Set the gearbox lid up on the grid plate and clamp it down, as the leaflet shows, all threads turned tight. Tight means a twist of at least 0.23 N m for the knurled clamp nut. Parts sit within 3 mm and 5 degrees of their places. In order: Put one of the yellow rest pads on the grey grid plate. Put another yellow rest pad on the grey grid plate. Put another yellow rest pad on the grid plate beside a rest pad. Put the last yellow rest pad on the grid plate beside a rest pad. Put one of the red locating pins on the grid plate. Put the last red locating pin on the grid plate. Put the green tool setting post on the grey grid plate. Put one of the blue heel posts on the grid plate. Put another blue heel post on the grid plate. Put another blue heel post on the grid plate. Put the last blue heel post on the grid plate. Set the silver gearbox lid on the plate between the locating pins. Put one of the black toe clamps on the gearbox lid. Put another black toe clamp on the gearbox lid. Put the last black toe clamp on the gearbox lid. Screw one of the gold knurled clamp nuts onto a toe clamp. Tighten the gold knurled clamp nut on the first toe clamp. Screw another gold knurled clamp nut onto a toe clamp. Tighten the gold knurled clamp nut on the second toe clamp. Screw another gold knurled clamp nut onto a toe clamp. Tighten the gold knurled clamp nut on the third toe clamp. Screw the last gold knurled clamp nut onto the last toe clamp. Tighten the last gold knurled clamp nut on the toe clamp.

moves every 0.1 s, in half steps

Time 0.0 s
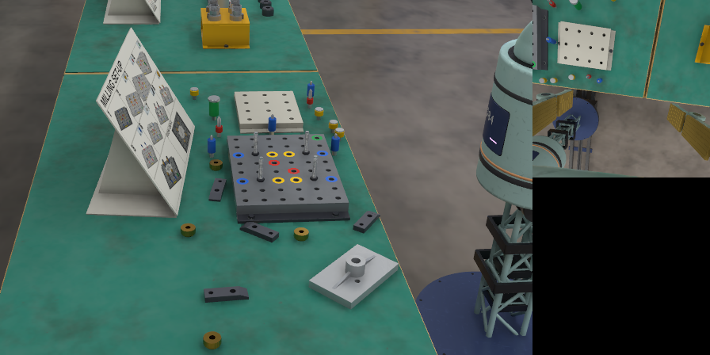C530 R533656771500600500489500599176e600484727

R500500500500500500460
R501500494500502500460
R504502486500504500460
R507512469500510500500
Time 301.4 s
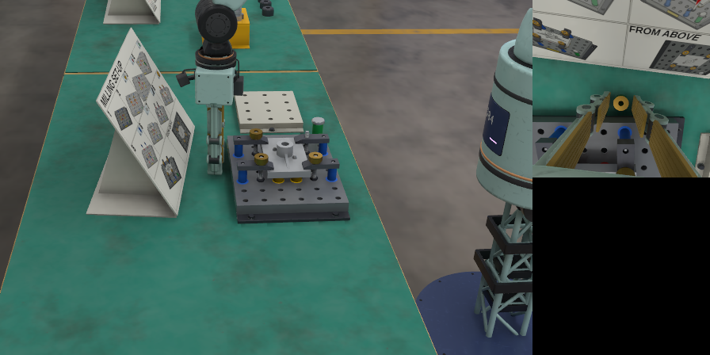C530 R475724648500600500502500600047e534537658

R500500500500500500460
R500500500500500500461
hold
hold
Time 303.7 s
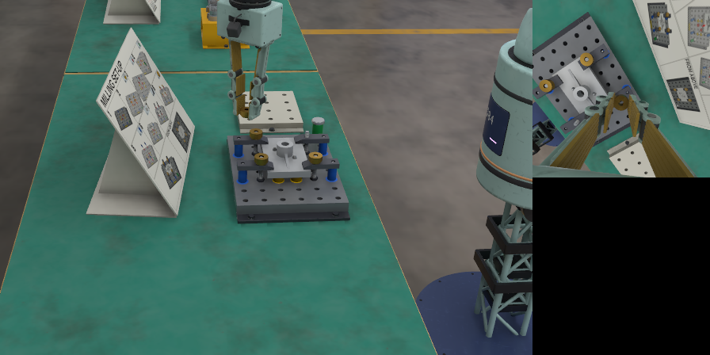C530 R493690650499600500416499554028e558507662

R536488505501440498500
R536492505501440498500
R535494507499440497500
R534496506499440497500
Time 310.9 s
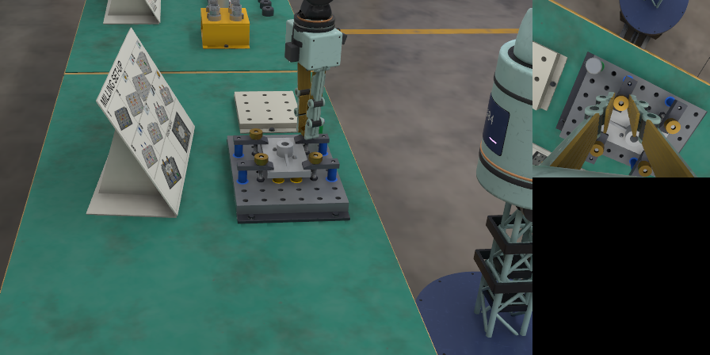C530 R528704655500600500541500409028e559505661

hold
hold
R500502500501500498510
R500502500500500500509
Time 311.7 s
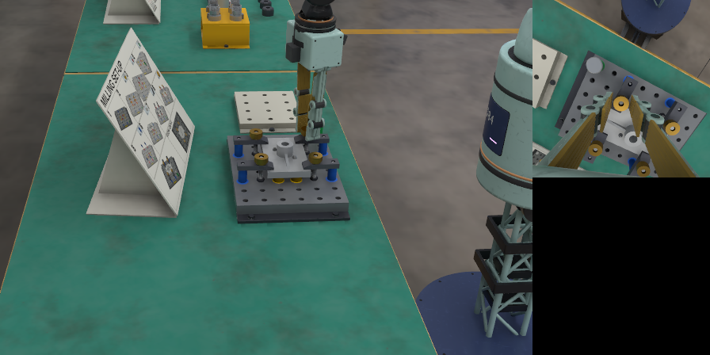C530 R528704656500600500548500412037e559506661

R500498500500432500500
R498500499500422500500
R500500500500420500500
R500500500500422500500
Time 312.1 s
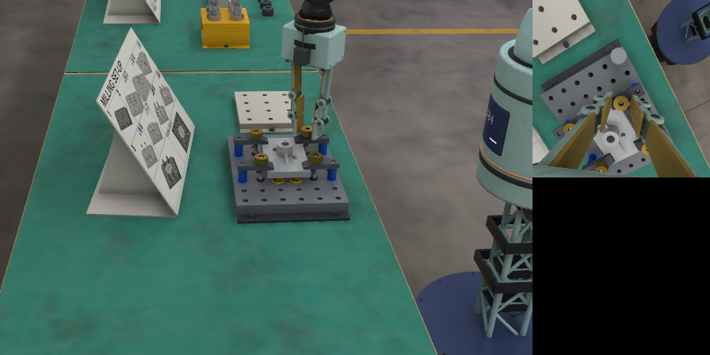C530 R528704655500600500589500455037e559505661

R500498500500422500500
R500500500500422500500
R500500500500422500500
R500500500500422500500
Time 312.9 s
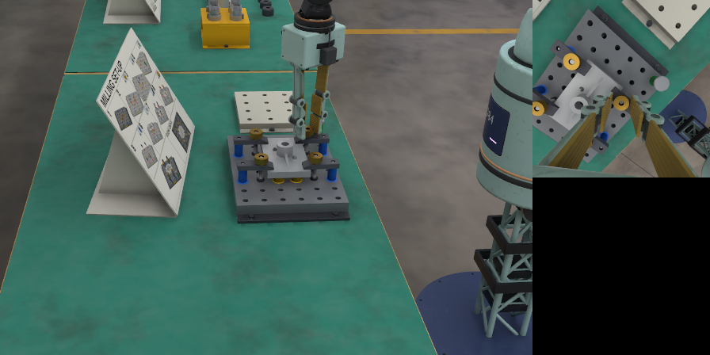C530 R528703655500600500573500569037e559505661

R500500500500420500500
R500500500500422500500
R500500500500422500500
R502500501500422500500
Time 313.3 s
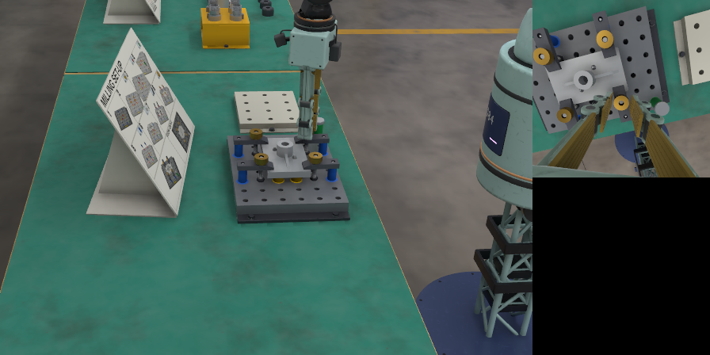C530 R528703655500600500527500596037e559505661

R500500500500422500500
R500498500500422500500
R500498500500422500500
R500500500500422500500
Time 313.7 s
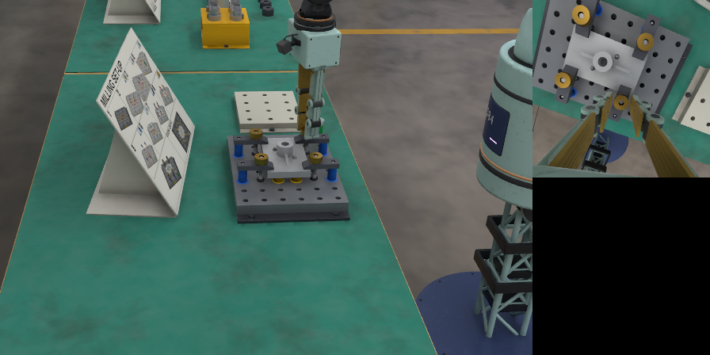C530 R528703655500600500460500592037e560505661

R500500500500422500500
R500500500500422500500
R500500500500422500500
R500500500500422500500
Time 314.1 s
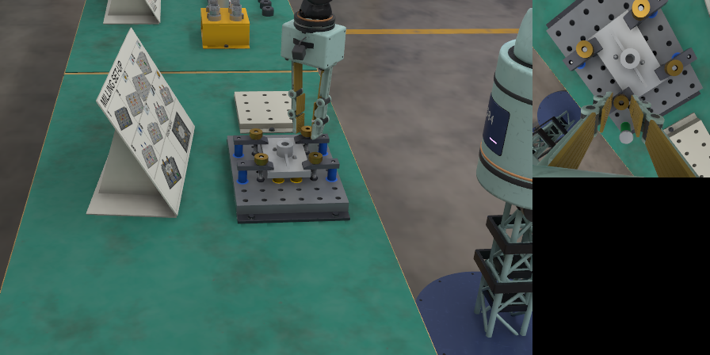C530 R528703655500600500414500552037e560505661

R500498500500422500500
R500498500500422500500
R500500500500422500500
R500500500500422500500
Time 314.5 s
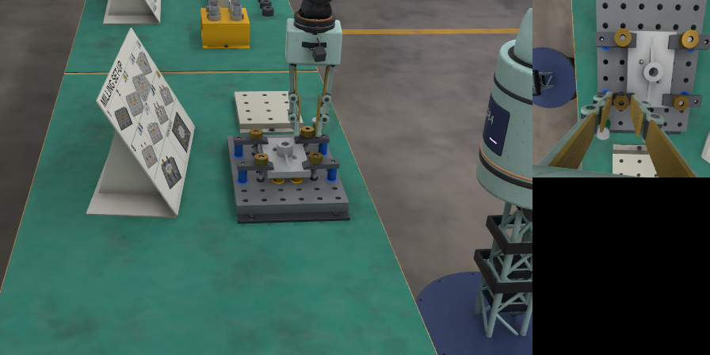C530 R528703655500600500400500493037e560505661

R500500500500422500500
R500500500500422500500
R500500500500422500500
R500498500500422500500
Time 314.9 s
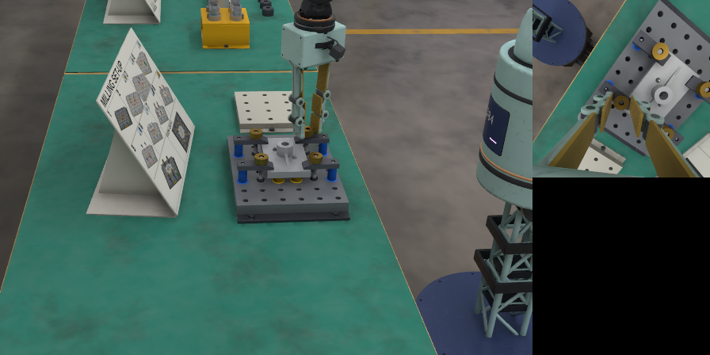C530 R528703655500600500422500437037e560505661

R500498500500422500500
R500500500500422500500
R500500500498422499500
R500500500498422499500
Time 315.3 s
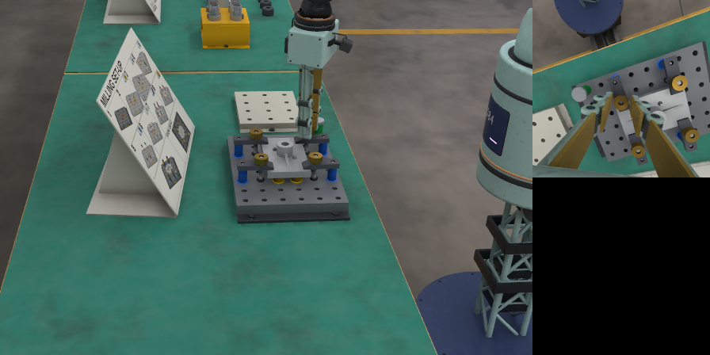C530 R528703655501600500473500404037e560505661

R499500502500436500500
R500500500500468500500
hold
hold
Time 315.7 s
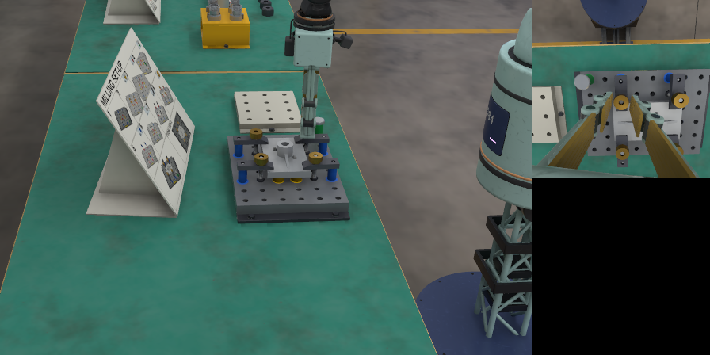C530 R528703655501600500495500400037e560505661

R500500500499502502463
hold
R502500501500500500500
R500500500
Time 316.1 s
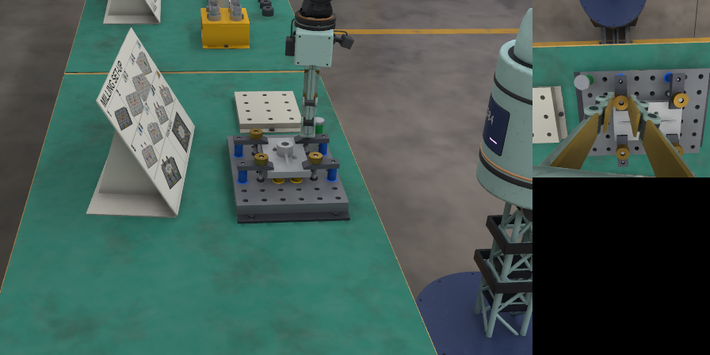C530 R528703655500600500494500400029e560505661

hold
hold
R500500500500516500500
R500500500500548500500
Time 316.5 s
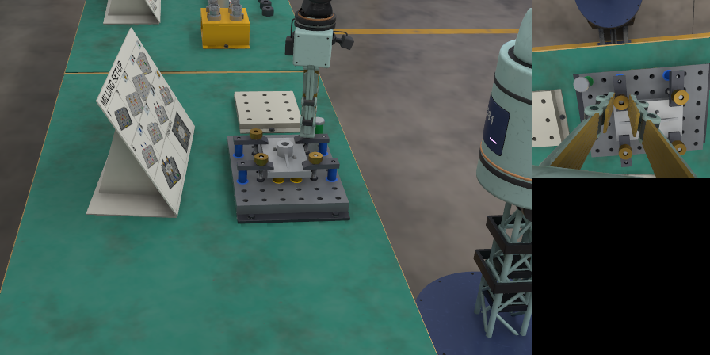C530 R528703655500600500484500401029e560505661

R500500500500570500500
R500500500500578500500
R500500500500578500500
R500500500500578500500
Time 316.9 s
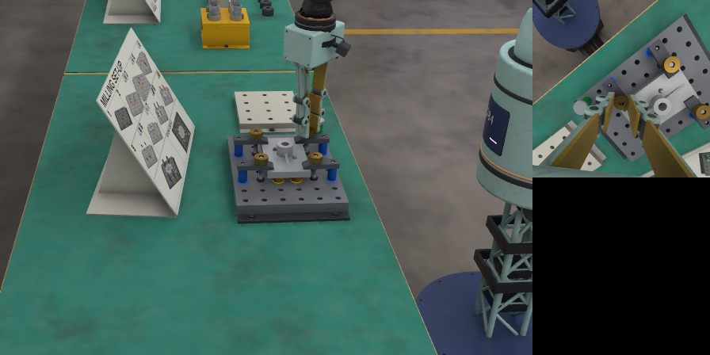C530 R528703655500600500431500428029e560505661

R500502500500580500500
R500502500500580500500
R500502500500578500500
R500502500498578499500
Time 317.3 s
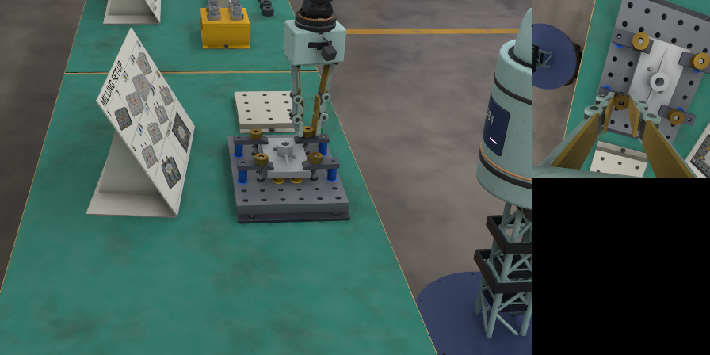C530 R528703655500600500402500481029e560505661

R500502500500578500500
R499502502503578499500
R500500500501578498500
R500500500496578500500
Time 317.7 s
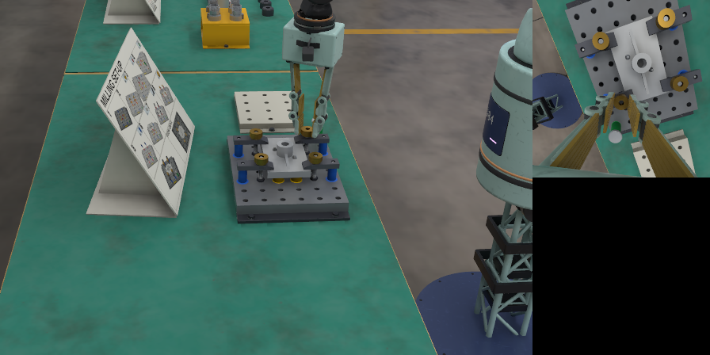C530 R528703655500600499409500540029e560505661

R502500501499580502500
R502500501504580498500
R500500500502578497500
R502500501497578501500
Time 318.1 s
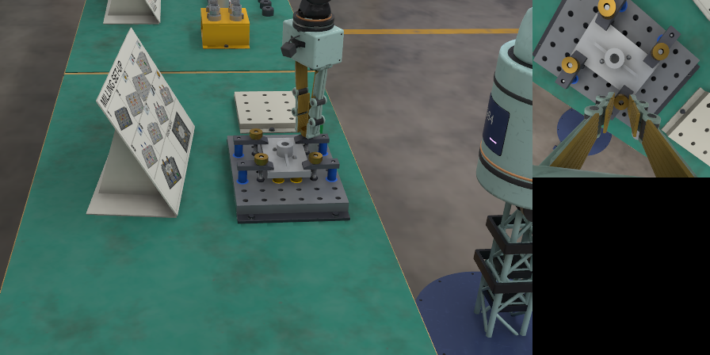C530 R528703655501600500449500586029e560505661

R500500500499580502500
R500500500501580498500
R500500500501580498500
R502500501501580503500
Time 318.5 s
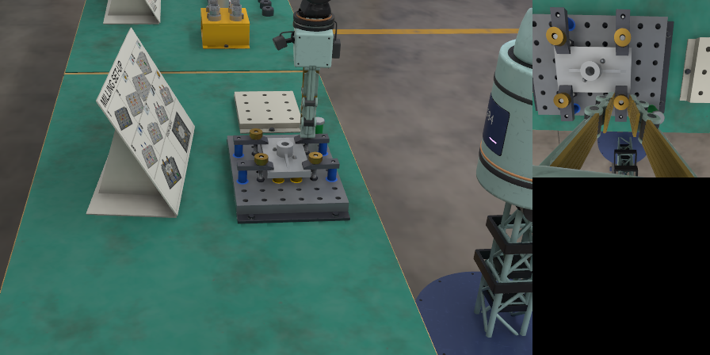C530 R528703655500600500509500600029e560505661

R500500500501578503500
R500500500499578497500
R500500500498578496500
R502500501500580500500
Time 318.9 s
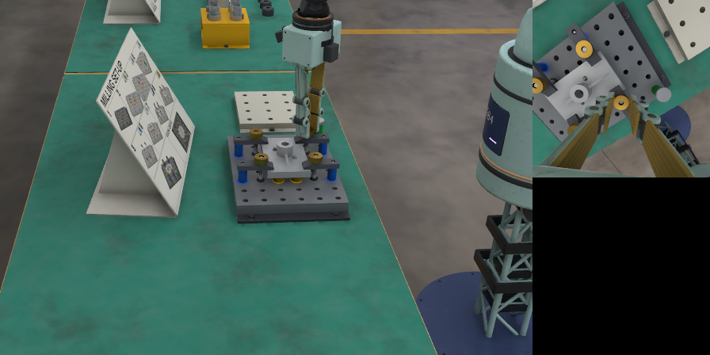C530 R528703655501600499564500577029e559505662

R502500501503580502500
R500500500500578500500
R500500500497578498500
R500500500500580500500
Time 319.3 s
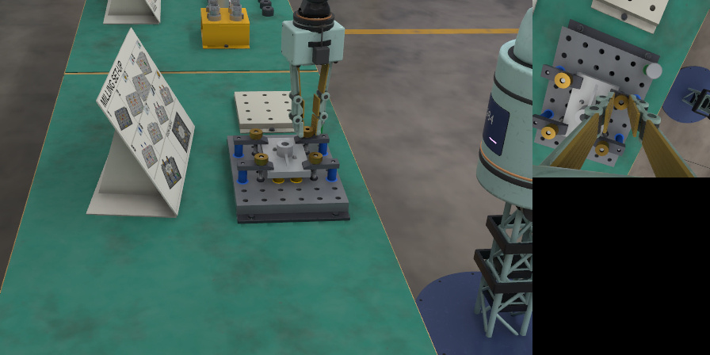C530 R528703655501600498597500525029e559505662

R500500500503580502500
R500500500502578501500
R500500500496578500500
R500500500497580501500
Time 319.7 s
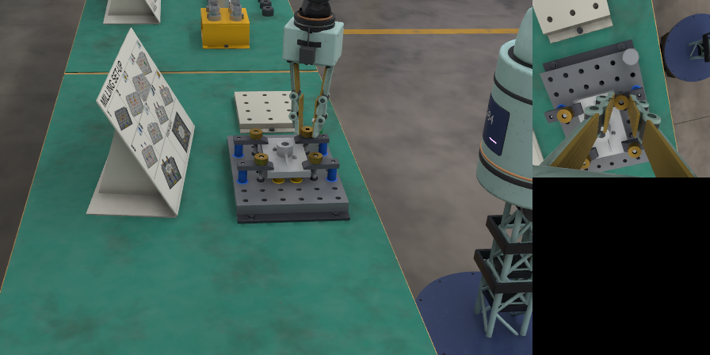C530 R528703656500600498594499465029e560505662

R500500500504578500500
R500500500504576498500
R500500500497578501500
R500500500496580502500
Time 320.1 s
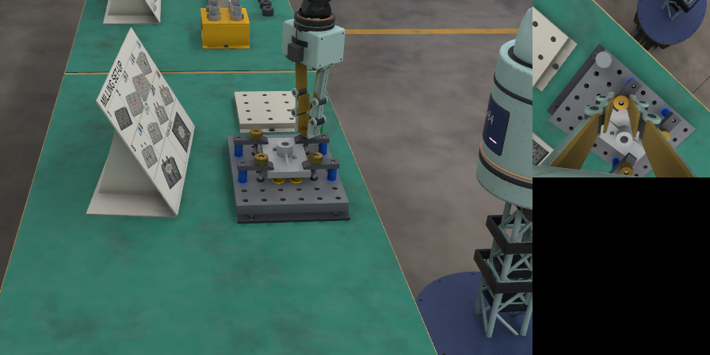C530 R528703656500600499557499418028e560505661

R500500500502560501500
hold
R500500500500506500500
R500500500499502502500
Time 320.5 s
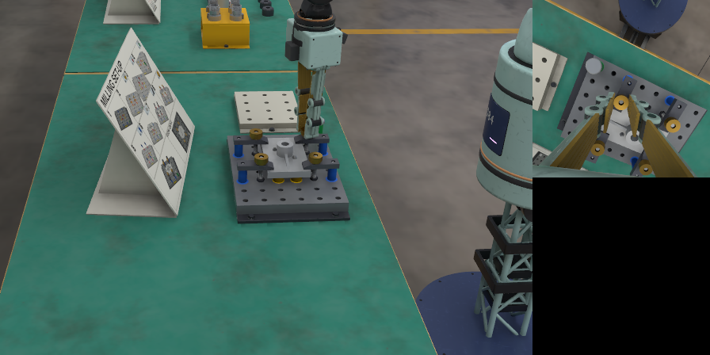C530 R528703655500600500540500408028e560505661

hold
hold
R500500500500500500510
R500500500500500500509
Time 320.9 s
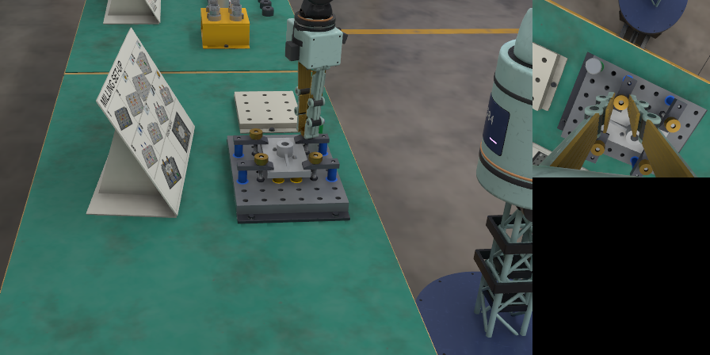C530 R528703655500600500540500409031e560505661

hold
hold
hold
R500500500500478500500
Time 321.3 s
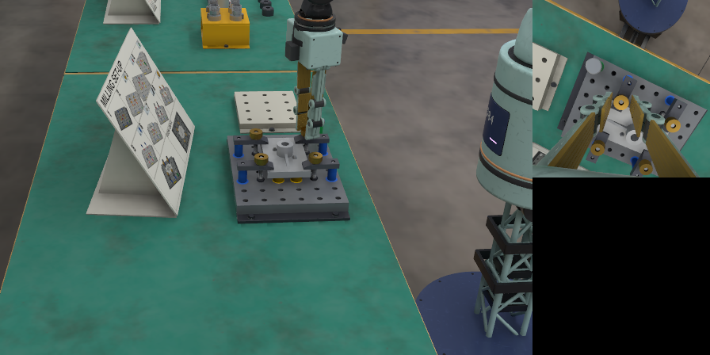C530 R528703655500600500542500409039e560505661

R500500500500446500500
R500500500500426500500
R500500500500422500500
R500500500500422500500
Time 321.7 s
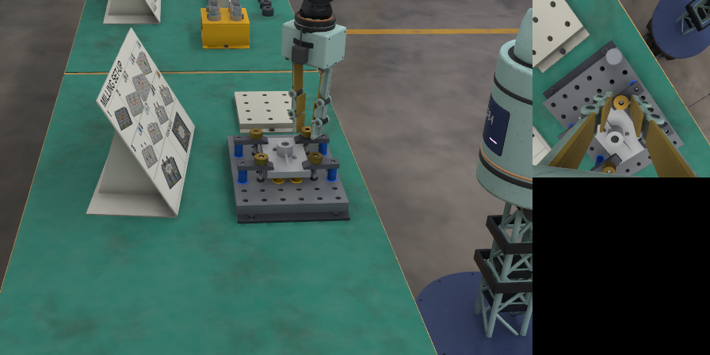C530 R528703655500600500584500446038e560505661

R500500500500420500500
R500500500500420500500
R500500500500422500500
R500500500500422500500
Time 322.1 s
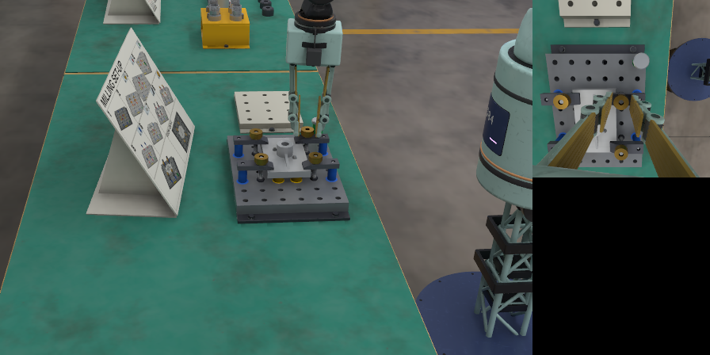C530 R528703655500600500600500505038e560505661

R500500500500422500500
R500500500500422500500
R500500500500422500500
R500500500500422500500
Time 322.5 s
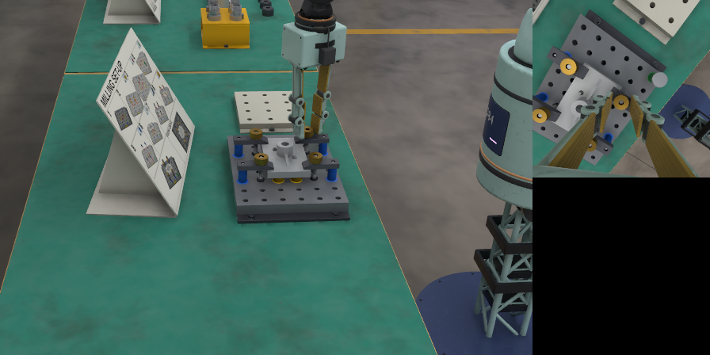C530 R528703655500600500579500561038e560505661

R500500500500420500500
R500500500500422500500
R500500500500422500500
R500500500500422500500
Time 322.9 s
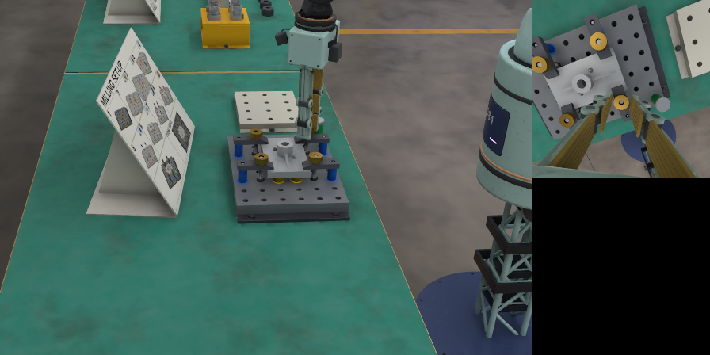C530 R528703655500600500529500596038e560505661

R500500500500422500500
R500500500500420500500
R500500500500420500500
R500500500500422500500
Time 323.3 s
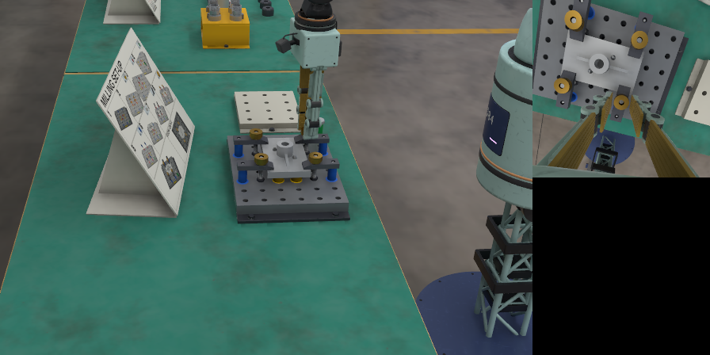C530 R528703655500600500469500595038e560505661

R500500500500422500500
R500500500500422500500
R500500500500422500500
R500500500500422500500
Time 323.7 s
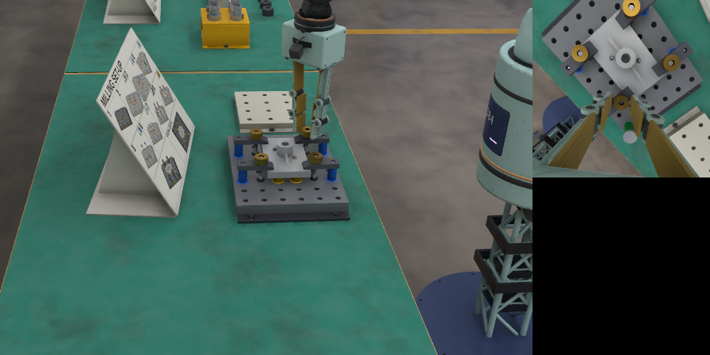C530 R528703655500600500424500566038e560505661

R500500500500422500500
R500500500500420500500
R500500500500422500500
R500500500500422500500
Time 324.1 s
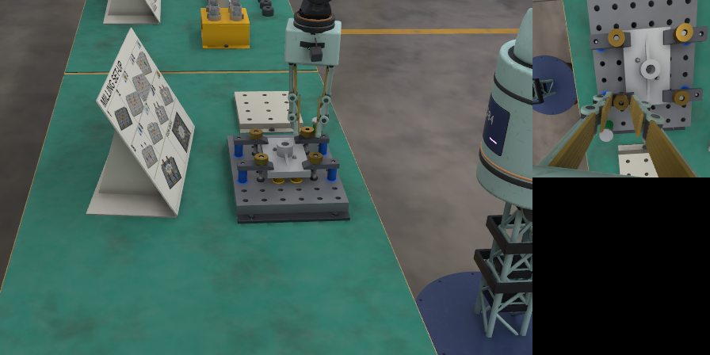C530 R528703655500600500400500502038e560505661

R502500501500422500500
R502500501500422500500
R500500500499422502500
R500500500499422502500
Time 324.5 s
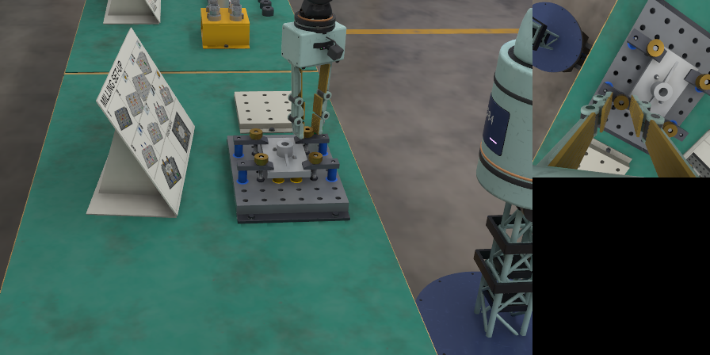C530 R528703655500600500417500444038e560505661

R500500500500422500500
R498498499500422500500
R500500500500422500500
R502500501500422500500
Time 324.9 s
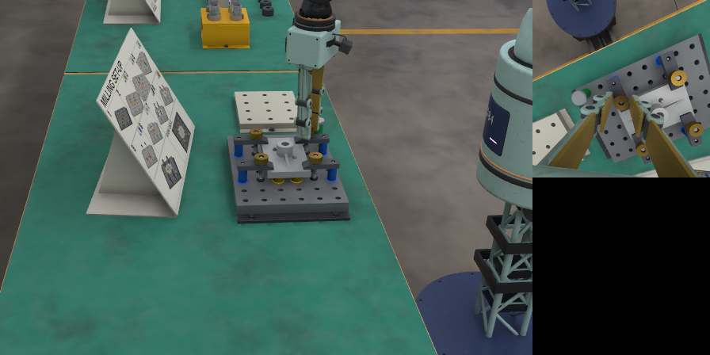C530 R529703655500600500464500407038e560505661

R500500500500424500500
R500500500500448500500
hold
R500500500500498500500
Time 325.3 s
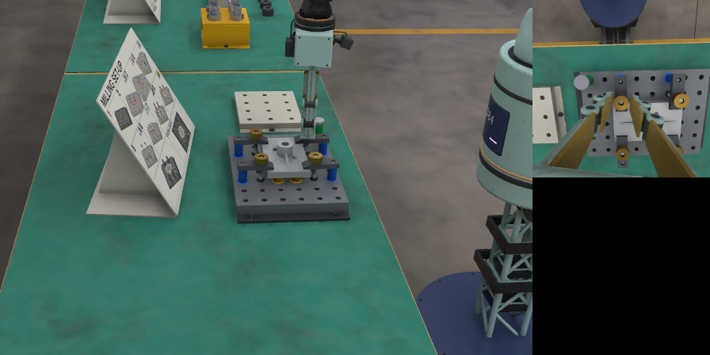C530 R528703655500600500495500400038e560505661

R500500500500500500462
hold
hold
hold
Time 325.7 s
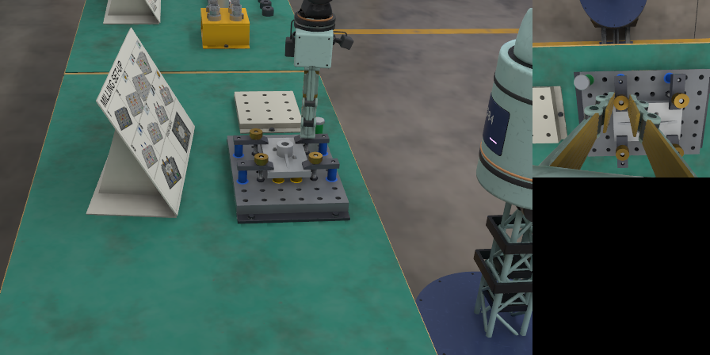C530 R528703655500600500495500400029e560505661

hold
hold
R500500500500504500500
R500500500500528500500
R500500500500560500500
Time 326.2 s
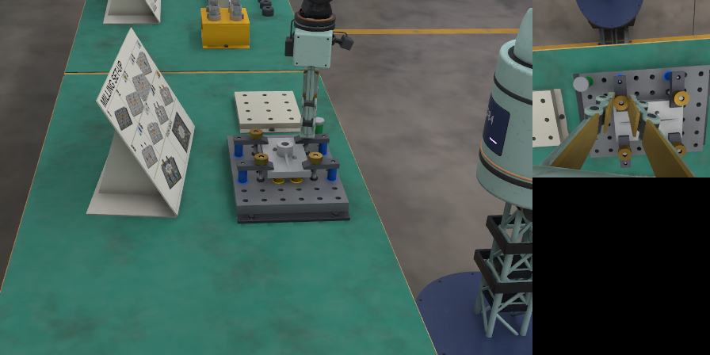C530 R528703655500600500485500401028e560505661

R500500500500576500500
R500500500500578500500
R500500500500578500500
R500500500500578500500
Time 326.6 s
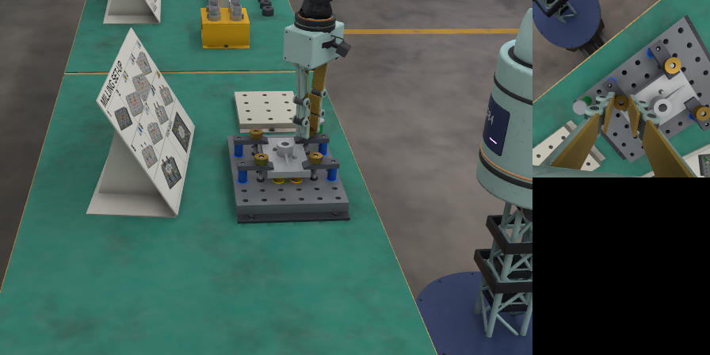C530 R528703655500600500432500427028e560505661

R499500502500580500500
R499500502500578500500
R499500502500578500500
R500500500501580498500
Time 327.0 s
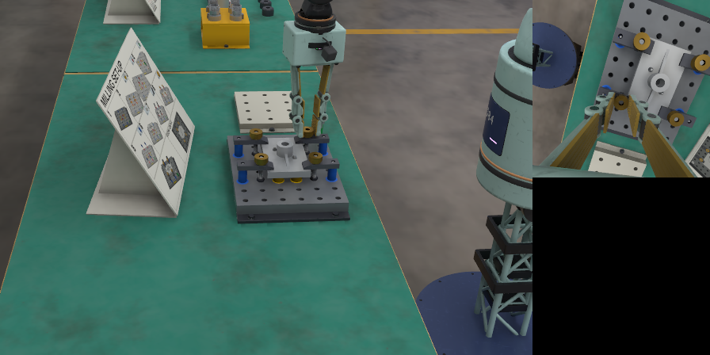C530 R528703655500600499402500479028e560505661

R500500500501578498500
R502500501500578500500
R501500503500578500500
R501500503500580500500
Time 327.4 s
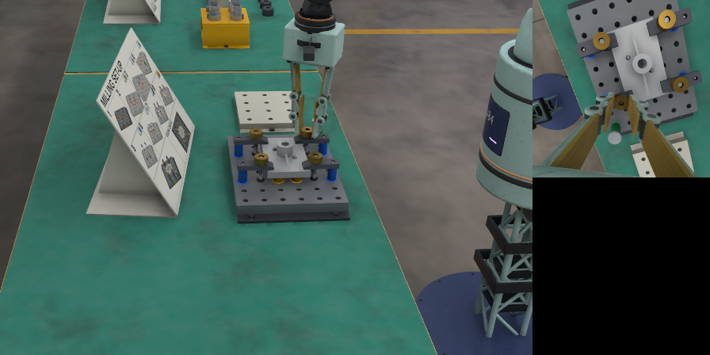C530 R528703655500600499408500539028e560505662

R502500501503580499500
R502500501501578498500
R502500501498578499500
R502500501500580500500
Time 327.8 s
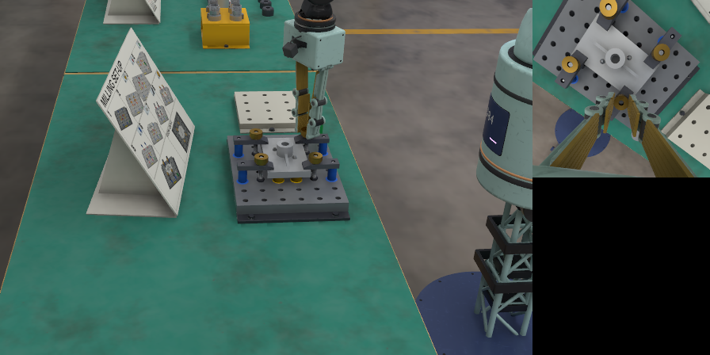C530 R528703655500600500447500585028e560505661

R502500501500580500500
R502500501498578499500
R502500501498580499500
R502500501501580498500
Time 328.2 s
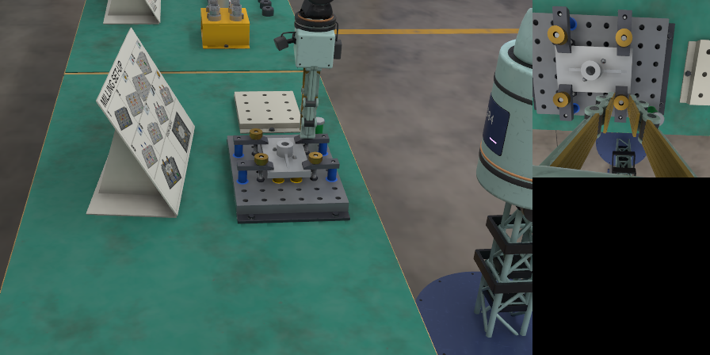C530 R528703655500600500507500600028e560505661

R502500501501578498500
R502500501498578499500
R502500501500580500500
R502500501500580500500
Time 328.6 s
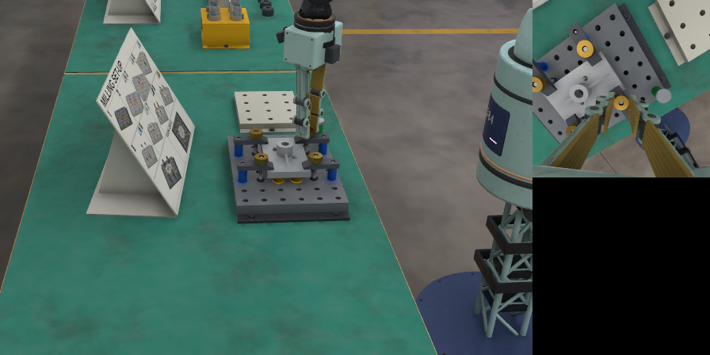C530 R528703655500600500563500578028e560505661

R501500498500580500500
R501500498498578499500
R500500500500578500500
R500500500500578500500
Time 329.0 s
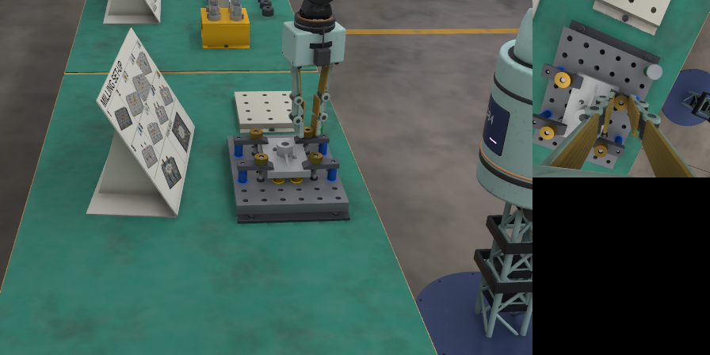C530 R528703656500600500596500527028e559505661

R500500500500580500500
R500500500498580499500
R500500500500578500500
R500500500503578499500
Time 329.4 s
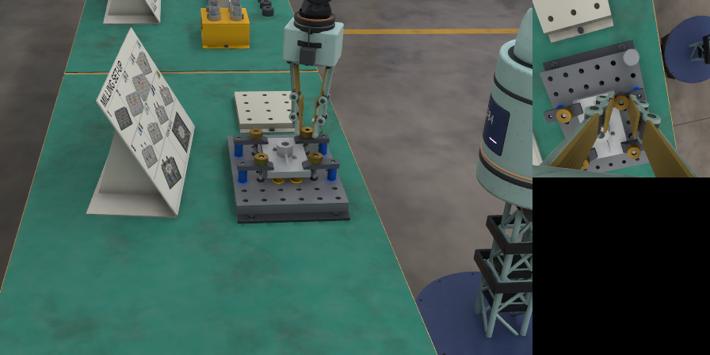C530 R528704656500600500594500466028e559505661

R501500498500578500500
R501500498496580502500
R500500500499580502500
R500500500504574498500
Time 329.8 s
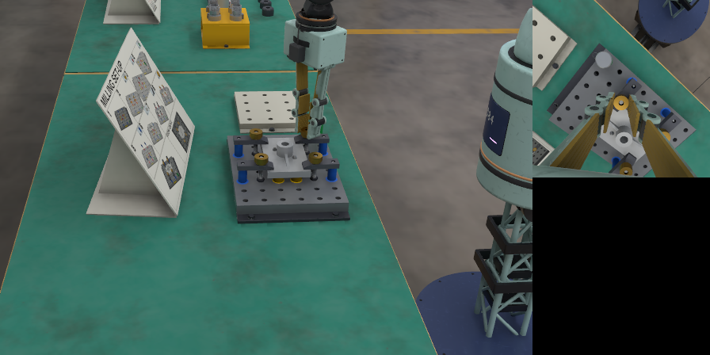C530 R528704656499600499558500418028e560505662

R500500500501544498500
hold
R500500500499502502500
hold
